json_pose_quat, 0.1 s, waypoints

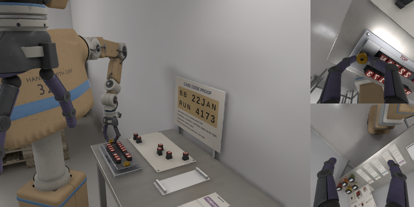R 338 -371 481, 0 0 -100, 0 100 0, 126, tips 0 -74 146, 0 74 147. L 29 436 46, 0 -1 -100, 98 -21 0, 24, tips 0 20 146, 0 -20 147. Base. Camera 580 -618 630, -26 92 -30, 96 28 0
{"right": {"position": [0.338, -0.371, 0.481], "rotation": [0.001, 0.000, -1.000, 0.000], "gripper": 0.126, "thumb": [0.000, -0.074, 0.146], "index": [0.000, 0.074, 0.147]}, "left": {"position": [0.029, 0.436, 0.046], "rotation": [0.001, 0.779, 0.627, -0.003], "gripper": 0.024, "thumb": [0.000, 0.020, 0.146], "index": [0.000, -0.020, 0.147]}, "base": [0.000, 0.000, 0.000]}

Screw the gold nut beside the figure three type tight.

{"right": {"rotation": [0.000, 0.000, -1.000, 0.000]}, "left": {"position": [0.030, 0.436, 0.046], "rotation": [0.003, 0.868, 0.496, -0.002], "gripper": 0.010, "thumb": [0.000, 0.011, 0.143], "index": [0.000, -0.005, 0.141]}, "base": [0.000, 0.000, -0.001]}
